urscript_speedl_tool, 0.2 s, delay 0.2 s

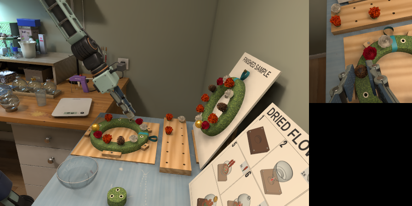R -70 362 733, 57 82 1, 0 0 -100, 25. Camera 410, 3 40 92, 100 -7 0

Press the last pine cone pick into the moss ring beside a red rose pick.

speedl(in_tool([-0.001, -0.002, 0.002, 0.00, 0.00, 0.00]), a=5)
rq_move(182)
